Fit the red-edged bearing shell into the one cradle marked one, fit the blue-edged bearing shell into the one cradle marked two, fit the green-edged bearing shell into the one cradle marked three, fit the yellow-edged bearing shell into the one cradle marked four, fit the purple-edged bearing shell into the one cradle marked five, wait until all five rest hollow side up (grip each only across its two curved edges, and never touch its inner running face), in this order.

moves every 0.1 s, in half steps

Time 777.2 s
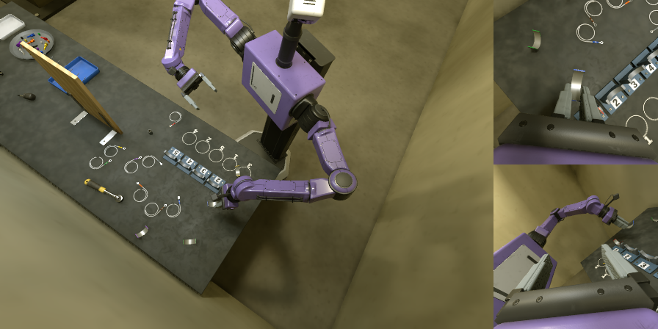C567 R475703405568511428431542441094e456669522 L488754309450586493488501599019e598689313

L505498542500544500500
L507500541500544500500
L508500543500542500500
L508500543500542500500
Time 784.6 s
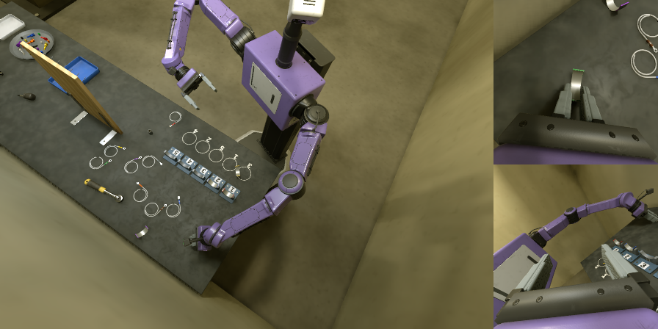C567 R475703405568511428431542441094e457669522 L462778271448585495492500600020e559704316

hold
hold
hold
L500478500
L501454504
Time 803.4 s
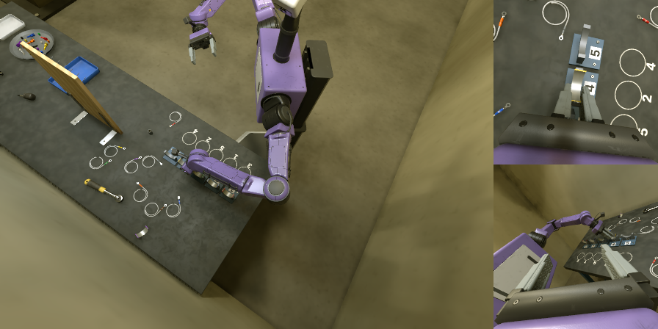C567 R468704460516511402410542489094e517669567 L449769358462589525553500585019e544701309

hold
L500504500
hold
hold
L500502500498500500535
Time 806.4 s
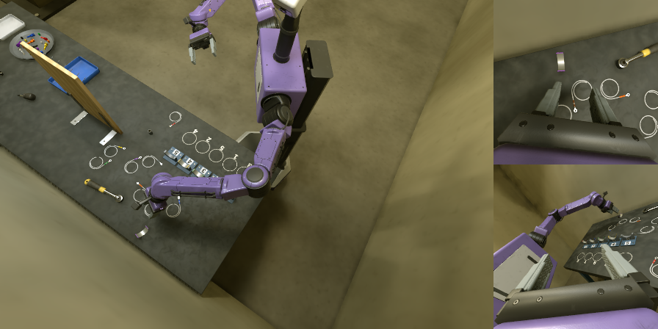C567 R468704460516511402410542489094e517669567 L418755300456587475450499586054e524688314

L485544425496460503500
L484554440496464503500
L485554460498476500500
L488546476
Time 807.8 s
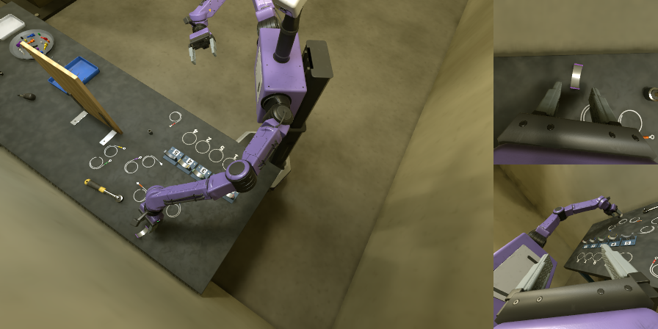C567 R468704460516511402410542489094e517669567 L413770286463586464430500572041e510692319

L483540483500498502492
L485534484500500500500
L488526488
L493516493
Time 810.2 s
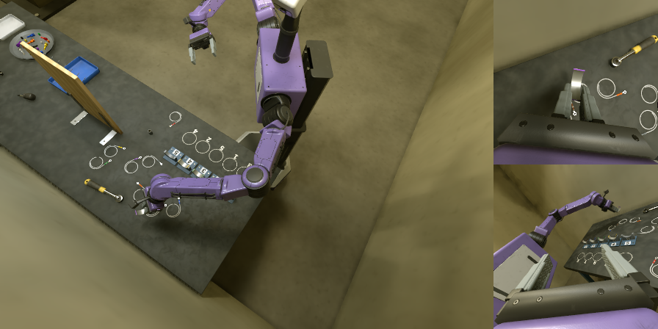C567 R468704460517511402410542489094e517669567 L415754301452585479460500591019e525689313

L532492594500546500500
L532496594502546500500
L533500596502546500500
L531500596502546500500
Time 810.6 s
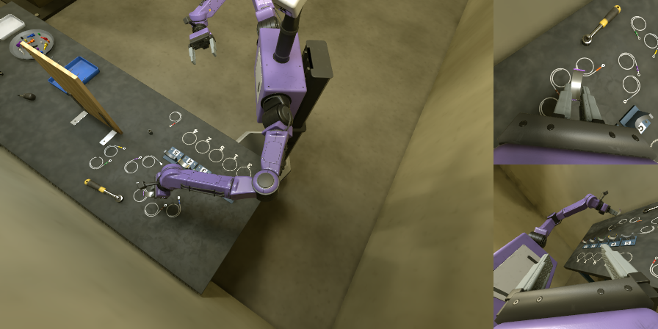C567 R468704460517511402410542489094e517669567 L421752318447585493487500599019e533692311

L533500596500546500500
L533500596500546500500
L535502595500544500500
L535502595502544500500
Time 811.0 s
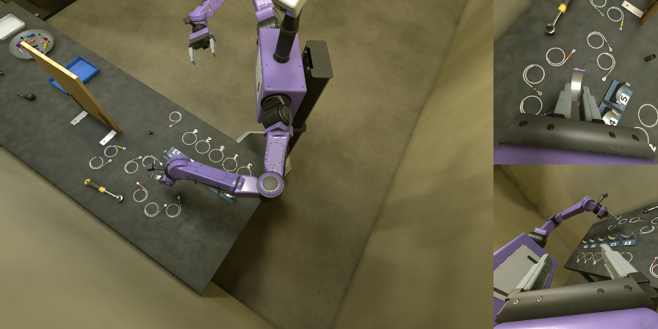C567 R468704460517511402410542489094e517669567 L427752336448585509517500599019e537694310

L533504596502546500500
L532506594500546500500
L531510594500542500500
L528516589500536500500
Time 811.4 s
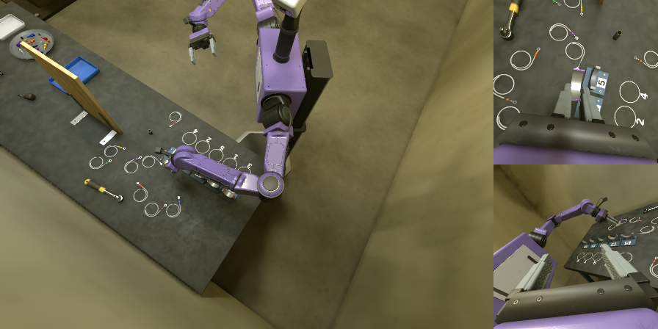C567 R468704460517511402410542489094e517669567 L434753356453585524547501588019e536694310

L518522570502524498500
L508524545502512500500
L502518524
hold
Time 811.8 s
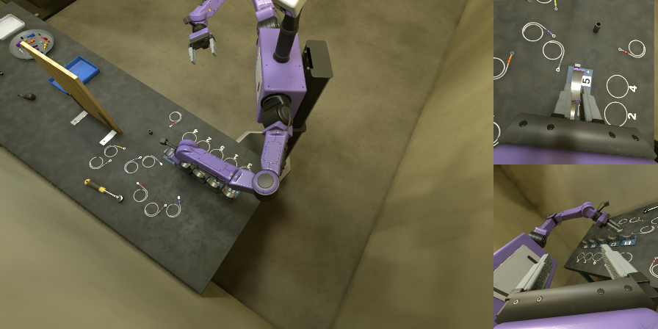C567 R468704460517511402410542489094e517669567 L436757366456585530556500583019e532692311

L500502502500500500500
hold
hold
hold
hold
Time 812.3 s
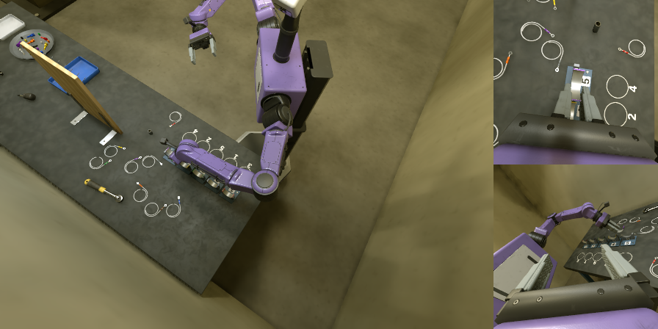C567 R468704460517511402410542489094e517669567 L436758366456585530556500583019e532692311

L489512506e484502503
L478526512e463494510
L472540517498500500500e452490514
L474542515
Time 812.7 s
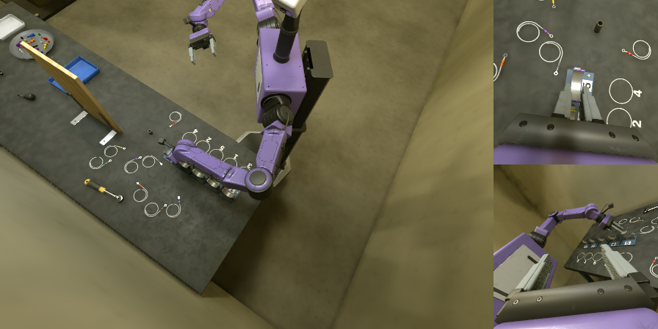C567 R468704460516511402410542489094e517669567 L432763369457585529556500583019e527691313

L483540509
L492534503
L500526500
L500520500
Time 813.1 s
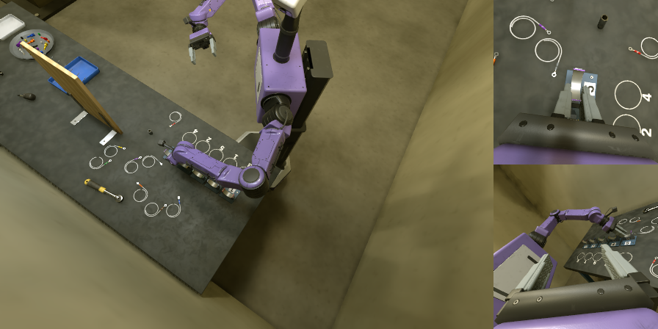C567 R468704460516511402410542489094e517669567 L431769369456585529556500583019e522691314

hold
L500504500
hold
hold
L500502500500498500535
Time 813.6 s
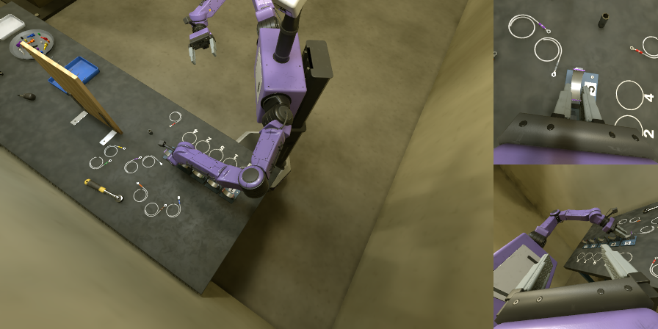C567 R468704460517511402410542489094e517669567 L431770369456585529556501583019e522691314

hold
L500500500
hold
hold
hold
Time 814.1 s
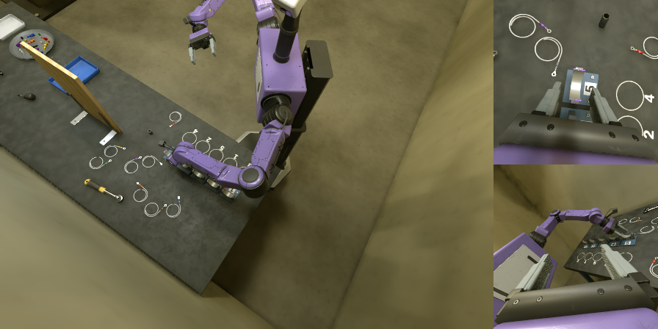C567 R468704460517511402410542489094e517669567 L431770369456585529555501583054e522691314

L506480497
L511458494
L519430491
L529414489
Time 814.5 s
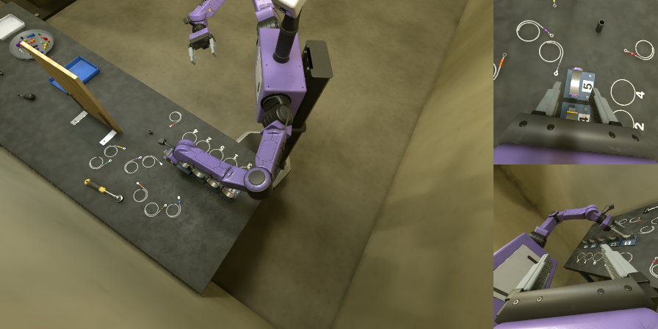C567 R468704460517511402410542489094e517669567 L433761368456585529555501583054e526691313

L543404491
L558408494
L571420500
L576436505
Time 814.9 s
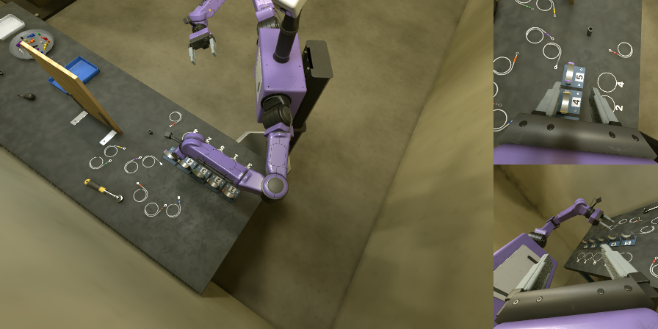C567 R468704460517511402410542489094e517669567 L442747367455585529555501583054e540696310

L566454507500502498500
L550470508
L529484505
hold
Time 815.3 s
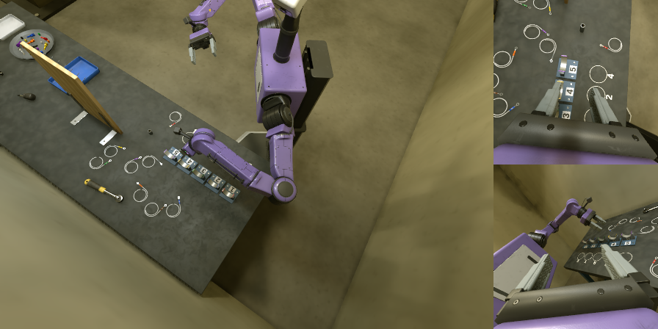C567 R468704460517511402410542489094e517669567 L453740368456585529556501583054e548703310

L502500500
hold
hold
hold
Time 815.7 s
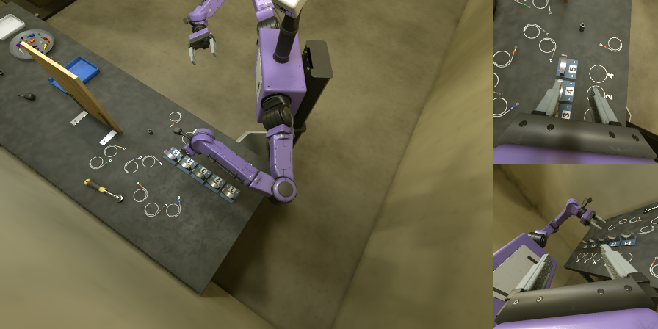C567 R468704460517511402410542489094e517669567 L453740368456585529556500583054e548703310

hold
hold
hold
hold
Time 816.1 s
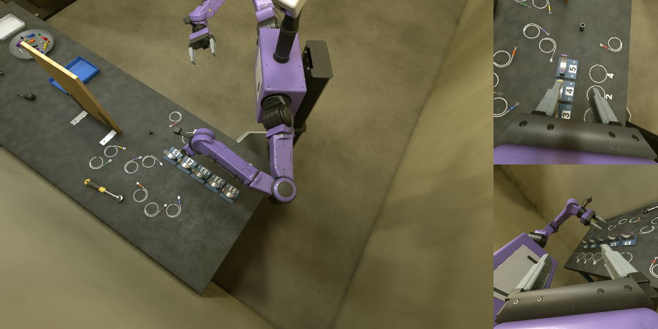C567 R468704460517511402410542489094e517669567 L453740368456585529556500583054e548703310

hold
hold
hold
hold
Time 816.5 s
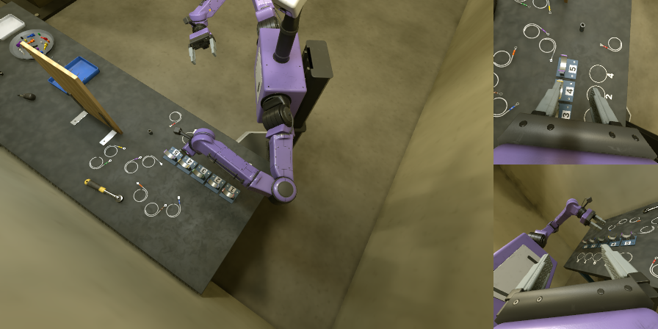C567 R468704460517511402410542489094e517669567 L453740368456585529556500583054e548703310

hold
hold
hold
hold
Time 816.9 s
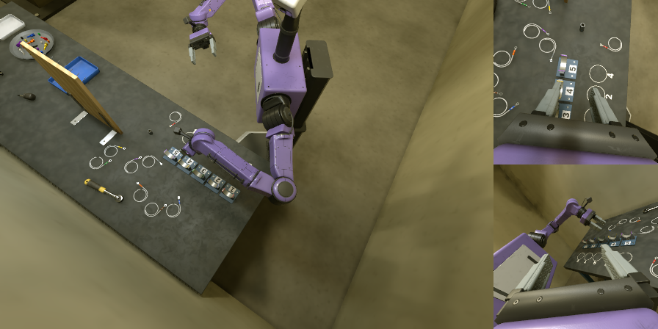C567 R468704460517511402410542489094e517669567 L453740368456585529556500583054e548703310

done
